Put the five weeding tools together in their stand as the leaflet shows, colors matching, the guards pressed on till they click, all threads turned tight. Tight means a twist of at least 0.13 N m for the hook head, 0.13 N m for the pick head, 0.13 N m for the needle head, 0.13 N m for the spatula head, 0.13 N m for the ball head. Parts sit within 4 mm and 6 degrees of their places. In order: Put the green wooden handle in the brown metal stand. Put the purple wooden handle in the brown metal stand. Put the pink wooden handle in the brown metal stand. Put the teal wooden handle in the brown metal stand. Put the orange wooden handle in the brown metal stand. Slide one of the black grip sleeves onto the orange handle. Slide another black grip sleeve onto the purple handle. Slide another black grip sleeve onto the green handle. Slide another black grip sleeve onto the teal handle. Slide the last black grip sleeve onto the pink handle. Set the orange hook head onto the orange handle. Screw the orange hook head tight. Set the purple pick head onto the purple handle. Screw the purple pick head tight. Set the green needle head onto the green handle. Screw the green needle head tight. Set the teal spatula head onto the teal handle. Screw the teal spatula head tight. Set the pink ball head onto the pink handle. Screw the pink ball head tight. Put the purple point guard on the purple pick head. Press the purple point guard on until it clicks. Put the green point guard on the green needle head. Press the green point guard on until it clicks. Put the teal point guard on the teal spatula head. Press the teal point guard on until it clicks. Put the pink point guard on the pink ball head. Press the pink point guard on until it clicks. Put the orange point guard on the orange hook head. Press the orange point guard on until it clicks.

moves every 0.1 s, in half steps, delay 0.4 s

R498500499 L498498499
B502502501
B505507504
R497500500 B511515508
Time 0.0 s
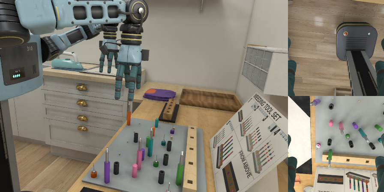C517 R489541399500600500514500599112t519434631i519566631m481566631r481434631e422498364 L460541492500600500486500401112t519566631i519434631m481434631r481566631e420500556

B517523513
B523531517
B527538521
R499498504 B531544524
B535549527
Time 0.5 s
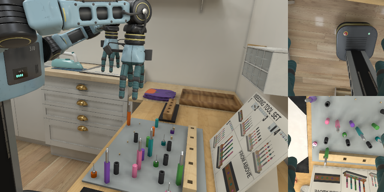C517 R493541404500600500512500599112t519434631i519566631m481566631r481434631e425498368 L462541496500600500487500401112t519566631i519434631m481434631r481566631e421500559

L496500502 B538554529
B540557531
B541559532
B542560533
B542561532
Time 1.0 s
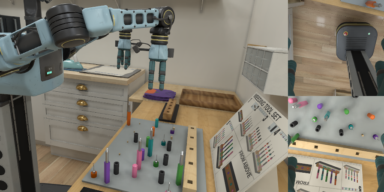C517 R514541435500600500504500600112t519434631i519566631m481566631r481434631e448498391 L476541525500600500496500400112t519566631i519434631m481434631r481566631e429500582

L496498499 B542560532
B540557531
B538553529
B534549526
B531544524
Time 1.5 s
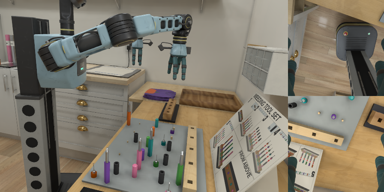C517 R539541482500600500493500600112t519434631i519566631m481566631r481434631e478498430 L491541566500600500507500400112t519566631i519434631m481434631r481566631e438500617

B527537521
B522530517
B517523513
B511516508
hold
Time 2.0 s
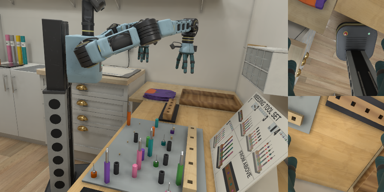C517 R556541523500600500483500599112t519434631i519566631m481566631r481434631e501498466 L500541602500600500517500401112t519566631i519434631m481434631r481566631e442500649

hold
hold
hold
hold
hold
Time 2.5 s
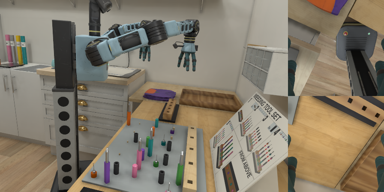C517 R561541538500600499480500598112t519434631i519566631m481566631r481434631e509498481 L503541615500600500520500402112t519566631i519434631m481434631r481566631e444500662

hold
hold
hold
hold
hold
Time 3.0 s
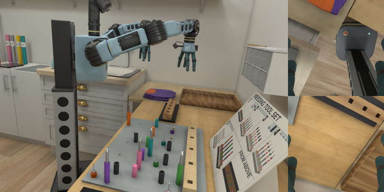C517 R561541537500600500480500598112t519434631i519566631m481566631r481434631e509498482 L503541615500600500520500402112t519566631i519434631m481434631r481566631e444500661

R493502465t500503500i500497500m500497500r500503500
R487506429500498500500t500512500i500488500m500488500r500512500
R481510383t500512500
R476514352500496500500t500511500i500489500m500489500r500511500e469510369
R472516334502496501500t500511499i500490499m500490499r500510499e456516360
R469520327500496500500t500511500i500489500m500489500r500511500e446522363
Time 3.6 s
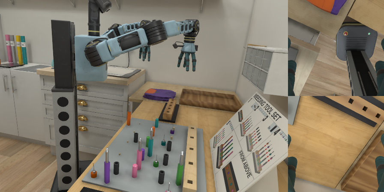C517 R561541536500600500480500598112t519435631i519565631m481565631r481435631e509498481 L502541614500600500520500402112t519566631i519434631m481434631r481566631e444500661

R468524326499494502500t500511500i500489500m500489500r500511500e439530372
R469526325t500512500i500488500m500488500r500512500e432536382
R469530325499494502500t500512500i500489500m500489500r500511500
R470532326t500512500i500489500m500489500r500511500
R469534327499496502500t500512500i500488500m500488500r500512500
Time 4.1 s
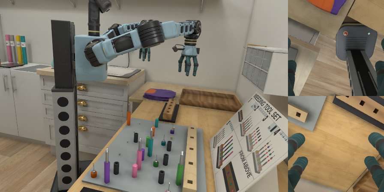C517 R557544510501600501478500598077t519454631i519548631m481548631r481452631e503500456 L502541614500600500520500402112t519566631i519434631m481434631r481566631e443500661

R469536327499496502500t500505500i500488500m500488500r500512500
R469540327499496502500t500506500i500493500m500493500r500507500
R469542327499496502500i500494500m500494500r500506500
R471544329497496500500t500504499i500495499m500495499r500505499
R470546330497496500500t500508497i500487496m500487496r500513496
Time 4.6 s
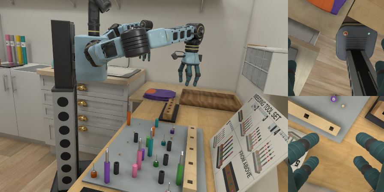C517 R552550476501600501475499597042t519473631i519531631m481531631r481469631e489509434 L502541614500600500520500402112t519566631i519434631m481434631r481566631e444500661

R470548330497496500500t500501500i500498500m500498500r500502500
R470550330497496500500t500498501
R470552330497494500500
R470556333
R472558334497496500500
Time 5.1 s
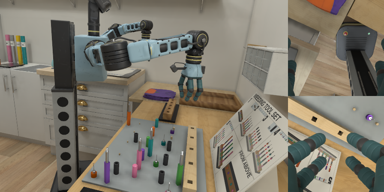C517 R547558443501600501472499596023t519481630i519520630m481520630r481480630e474519423 L502541614500600500520500402112t519566631i519434631m481434631r481566631e444500661

R471558339497496500500i500501500m500501500r500499500
R473550357496496499500
R477542382
R482528418
R490518449
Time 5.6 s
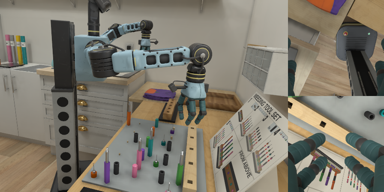C517 R542568411500600502469498595025t519479631i519520631m481520631r481480631e466524420 L502541614500600500520500402112t519566631i519434631m481434631r481566631e444500661

R494508474
hold
hold
hold
hold
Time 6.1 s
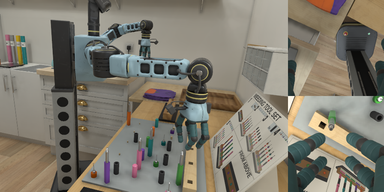C517 R538577389500600501467499594026t519479631i519521631m481521631r481479631e468524420 L502541614500600500520500402112t519566631i519434631m481434631r481566631e444500661

hold
hold
R496496502
R496494502
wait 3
R498498503
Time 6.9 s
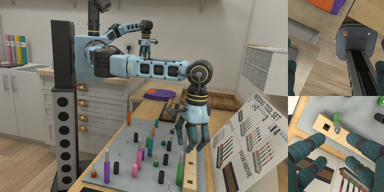C517 R538577387500600500467500595026t519479631i519521631m481521631r481479631e468524420 L502541614500600500520500402112t519566631i519434631m481434631r481566631e444500661

hold
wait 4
R496526499500506500500
R494554501500510500500
R494578501500510500500
R496584502
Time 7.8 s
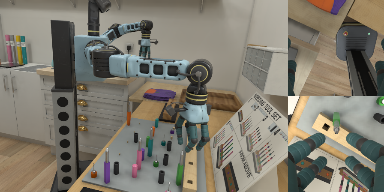C517 R538577387500600500467500595026t519479631i519521631m481521631r481479631e468524420 L502541614500600500520500402112t519566631i519434631m481434631r481566631e444500661

R497574500
R497560500t500505500i500495500m500495500r500505500
R497540500
R496524502t500505500i500495500m500495500r500505500
R496512502t500505500i500495500m500495500r500505500
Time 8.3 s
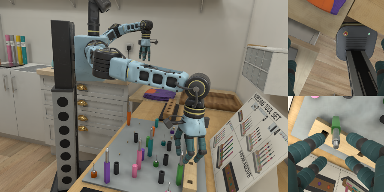C517 R537589387500600500472500596026t519479631i519521631m481521631r481479631e468526420 L502541614500600500520500402112t519566631i519434631m481434631r481566631e444500661

Rt500501500i500499500m500499500r500501500
Rt500505498i500492497m500492497r500508497
Rt500511496i500483493m500483493r500517493
R499494502t500516493i500476488m500477488r500523488
R499488502m500483491r500517491
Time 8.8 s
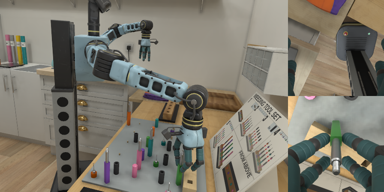C517 R537596387500600500472500596013t519486631i519515631m481515631r481485631e469527421 L502541614500600500520500402112t519566631i519434631m481434631r481566631e444500661

R499476502t500513494i500479490m500486493r500514493
R497464500t500512495i500480491m500488494r500512494
R497458500i500481492m500489495r500511495
R498456503t500511496i500482492m500490495r500510495
R499466502t500510496i500483492
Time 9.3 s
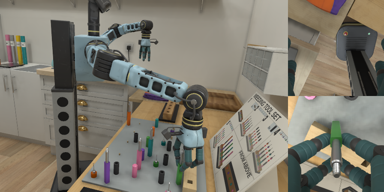C517 R537595387500600500472500596008t519488630i519512630m481505628r481495628e469527421 L503541614500600500520500402112t519566631i519434631m481434631r481566631e444500661

Ri500483493m500491496r500509496
Ri500484493m500492496r500508496
Rt500509496
Ri500485494m500492497r500508497
Rt500509497m500493497r500507497
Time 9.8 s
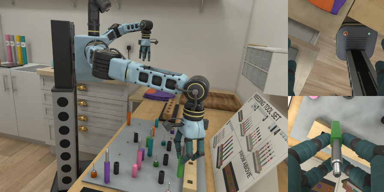C517 R537588387500600500472500596009t519488630i519513631m481506628r481494628e468526420 L502541614500600500520500402112t519566631i519434631m481434631r481566631e444500661

R497496508
R501490533500504500500
R504482567500506500500
R507474606500510500500t500508497i500487495m500494498r500506498
R509468635500512500500t500507497i500488495m500495498r500505498
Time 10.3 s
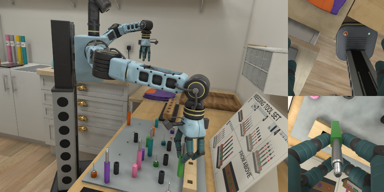C517 R537588387500600500472500596009t519488630i519513631m481506628r481494628e468526420 L502541614500600500520500402112t519566631i519434631m481434631r481566631e444500661

R510464653500514500500m500496498
R511464663502516501500i500489496r500504498
R511466666502516501500t500506498
R512468669503516500500m500496498
R512470669503516500500
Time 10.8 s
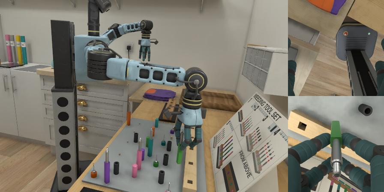C517 R539584403500600499477501597009t519488631i519513631m481506629r481494629e464526419 L502541614500600500520500402112t519566631i519434631m481434631r481566631e444500661

R512472669503516500500
R510474670502516501500
R512476671502516501500e571476529 Le500500500
R512480671503516502500e579468537
R513482670503516500500e585464546
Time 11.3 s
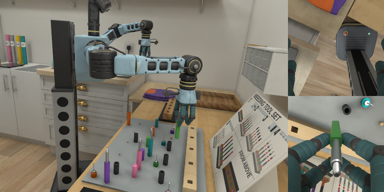C517 R542578435501600499488501599009t519487631i519513631m481506629r481494629e465525419 L502541614500600500520500402112t519566631i519434631m481434631r481566631e444500661

R512488669503516500500e587472553
R510496670503516500500e592476564
R510504670502516501500e595480576
R512510671502516501500e596478589
R512514671503516500500e592484598
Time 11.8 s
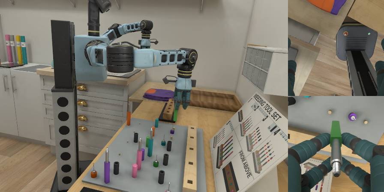C517 R545574468500600499499501600009t519487631i519513631m481506629r481494629e479521425 L502541614500600500520500402112t519566631i519434631m481434631r481566631e444500661

R512516671503516500500e586486609
R510518670503516500500e581492620
R510520670503516500500e574498630
R510522667501516498500e563504634
R509524665501516498500e553512639
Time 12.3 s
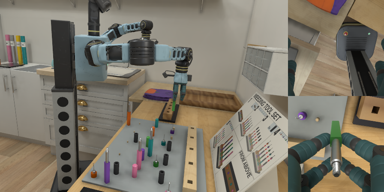C517 R547575500500600499510501600009t519487631i519513631m481506629r481494629e497516440 L503541614500600500520500402112t519566631i519434631m481434631r481566631e444499661

R506524645502514497500e539514627
R505522620504510498500e526514608
R504516584504508498500
R503510551
R500504524
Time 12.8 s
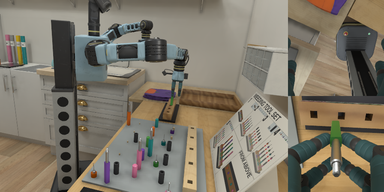C517 R550580532499600499520501598009t519487631i519513631m481506629r481494629e511516464 L502541614500600500520500402112t519566631i519434631m481434631r481566631e444500661

hold
hold
hold
hold
hold
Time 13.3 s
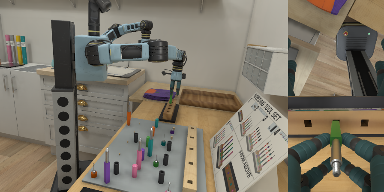C517 R551582546500600500525500597009t519487631i519513631m481506629r481494629e514518479 L502541614500600500520500402112t519566631i519434631m481434631r481566631e443500661

hold
R498500496
hold
hold
hold
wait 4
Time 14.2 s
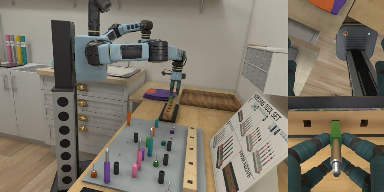C517 R551582546500600500525500597009t519487631i519513631m481506629r481494629e514518479 L502541614500600500520500402112t519566631i519434631m481434631r481566631e443500661

R501502498
R504504498
R504510498
R502512497
R500514497
R498514499
R498516499
R498516499
hold
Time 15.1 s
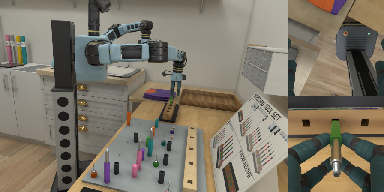C517 R551584546500600500525500597009t519487631i519513631m481506629r481494629e514518479 L502541614500600500520500402112t519566631i519434631m481434631r481566631e443500661

hold
hold
hold
R498510499
R497520498
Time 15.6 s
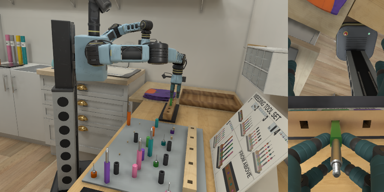C517 R552587546500600500525500597009t519487631i519513631m481506629r481494629e514520480 L502541614500600500520500402112t519566631i519434631m481434631r481566631e443500661

R497530498
R497534498
R498532499
R498528499t500504498i500492497m500498499r500502499
Rt500502500i500497499m500499500r500501500
R498506499t500499500i500501500m500501500r500499500
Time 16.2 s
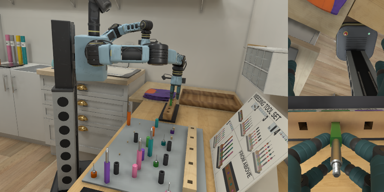C517 R551590546500600500525500597009t519487631i519513631m481506629r481494629e514521480 L502541614500600500520500402112t519566631i519434631m481434631r481566631e443500661

Rt500497500i500503500m500503500r500497500
Rt500495500i500505500m500505500r500495500
Rt500492500i500508500m500510501r500490501
Rt500495500i500506500m500510502r500490502
Ri500503500m500508502r500492502
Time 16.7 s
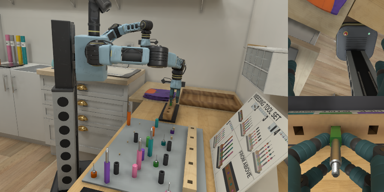C517 R551595546500600500525500597011t519486631i519514631m481507629r481493629e515524480 L502541614500600500520500402112t519566631i519434631m481434631r481566631e443500661

Rm500505501r500495501
R498494499
R498466499r500498500
R497432498m500501500e500468500
R497390493498500499500e496448495
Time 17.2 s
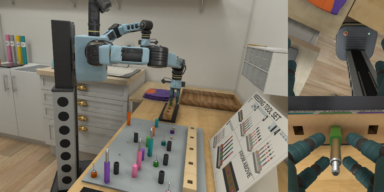C517 R551594546500600500525500597026t519479631i519521631m481518631r481482631e515524480 L502541614500600500520500402112t519566631i519434631m481434631r481566631e443500661

R494368481e492436484
R485378442499504502500
R475404401499508502500
R466438362499512502500
R459464342499514502500e450488360
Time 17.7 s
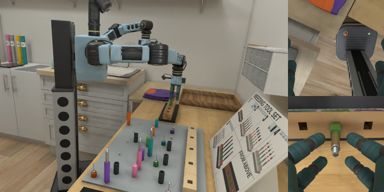C517 R551586546500600500525499597026t519479631i519521631m481521631r481479631e514520479 L502541614500600500520500402112t519566631i519434631m481434631r481566631e443500661

R455480334499516502500e435498354
R450488333499516502500e423506361
R447492334499516502500e409516366
R445494334498514503500e400524376
R442494335498514503500e390532386
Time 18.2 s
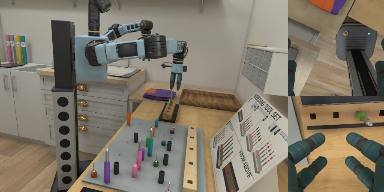C517 R547569528501600500529499596026t519479631i519521631m481521631r481479631e509512461 L502541614500600500520500402112t519566631i519434631m481434631r481566631e443500661

R439496335498514503500e380540396
R438500337498516503500
R435502337499516502500
R434504339499516502500
R431504339498516503500
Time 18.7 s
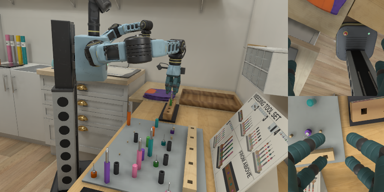C517 R538567496501600501539499592026t519479631i519521631m481521631r481479631e491515435 L502541614500600500520500402112t519566631i519434631m481434631r481566631e443500661

R428506340498516503500e365556469
R424508342496516502500e370558482
R422510345496514502500e374552493
R419512345499514502500e377530503
R418514347499516502500e378496508
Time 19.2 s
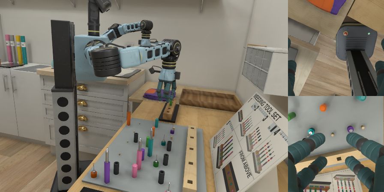C517 R526567465501600501548498588026t519479631i519521631m481521631r481479631e465524419 L502541614500600500520500402112t519566631i519434631m481434631r481566631e444500661

R416516346498516503500e385472513
R414514346496516502500e398464518
R411514347494516501500
R408516347496516499500
R406520351497514500500
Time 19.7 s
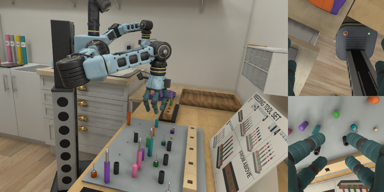C517 R512569435501600502556498583026t519479631i519521631m481521631r481479631e439533417 L502541614500600500520500402112t519566631i519434631m481434631r481566631e444500661

R405522355497514500500
R406522361496514502500e465500514
R416522378496514502500e475502511
R428520399e485504507
R447516430497508500500
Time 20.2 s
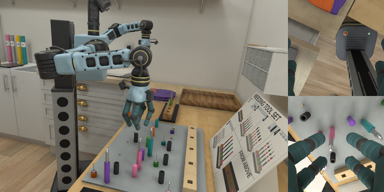C517 R496572405501600501564499576026t519479631i519521631m481521631r481479631e422529421 L502541614500600500520500402112t519566631i519434631m481434631r481566631e444499661

R464512457
R481506479
hold
hold
hold
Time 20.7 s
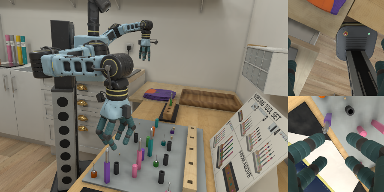C517 R481576383500600501570499571026t519479631i519521631m481521631r481479631e417529423 L502541614500600500520500402112t519566631i519434631m481434631r481566631e444500661

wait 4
R498498503
hold
hold
hold
R499526504500506500500
R500554507500510500500
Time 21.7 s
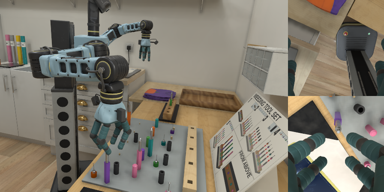C517 R479577380500600500571500570026t519479631i519521631m481521631r481479631e416529424 L502541614500600500520500402112t519566631i519434631m481434631r481566631e444500661

R500578507500510500500
R499584504
R498576503
R496560502t500505500i500495500m500495500r500505500e502518501
R496540502
R497524500t500505500i500495500m500495500r500505500
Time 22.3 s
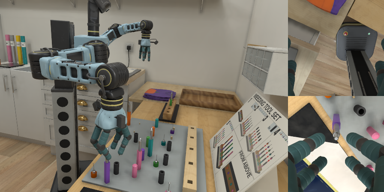C517 R479584381500600500574500568026t519479631i519521631m481521631r481479631e416530424 L502541614500600500520500402112t519566631i519434631m481434631r481566631e444500661

R499512502t500505500i500495500m500495500r500505500
Rt500505500i500495500m500495500r500505500
R499500502t500502499i500496499m500496499r500504499
Rt500508496i500487494m500488495r500512495
R497496500t500513494i500479490m500481491r500519491
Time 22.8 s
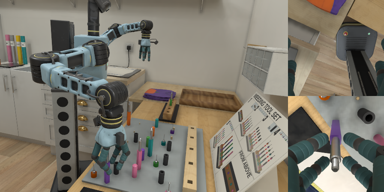C517 R479595381500600500574500567017t519484631i519517631m481517631r481484631e416533424 L502541614500600500520500402112t519566631i519434631m481434631r481566631e444499661

R497490500m500484492r500516492
R499478502
R499466502m500489495r500511495
R499458502t500511496i500482492m500490495r500510495
R497456500
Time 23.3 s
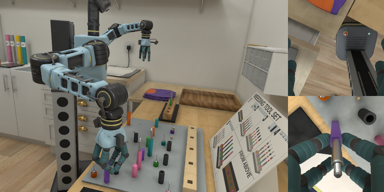C517 R479596381500600500574500567009t519488630i519513631m481506628r481494628e416533424 L502541614500600500520500402112t519566631i519434631m481434631r481566631e444499661

R497468500i500483492
hold
R499492502t500510496i500484493m500492496r500508496
Rt500509496
hold
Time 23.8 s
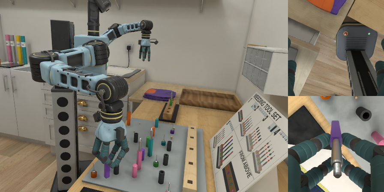C517 R479590381500600499574500567008t519488630i519512631m481506628r481494628e416532424 L502541614500600500520500402112t519566631i519434631m481434631r481566631e444499661

Ri500485494r500507497
R501496506500498500500
R514480525500492500500
R532462548500482500500
R551440579500472500500i500484493r500508496e512494494
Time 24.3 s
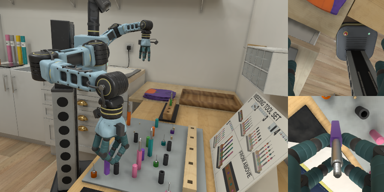C517 R479588381500600500574500567009t519488630i519513631m481506628r481494628e416531424 L502541614500600500520500402112t519566631i519434631m481434631r481566631e444499661

R568428604500462500500e523494489
R577426622500456500500e533494485
R583432634502452501500e547494480
R585444642502450501500
R586454648503448500500
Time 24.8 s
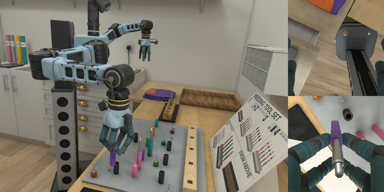C517 R484582388500600499568500574009t519488630i519513631m481506628r481494628e416530424 L502541614500600500520500402112t519566631i519434631m481434631r481566631e444499661

R583462651503446500500
R582466653503446500500
R580470656503446500500
R577470657503446500500
R575472660503446500500
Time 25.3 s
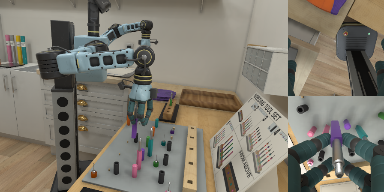C517 R501571414500600499541501591009t519488630i519513631m481506628r481494628e424529420 L502541614500600500520500402112t519566631i519434631m481434631r481566631e444500661

R572472660501446498500
R568474662501446498500
R567476664501446498500
R563478666503446500500e649482546
R560480667503444500500e649474560
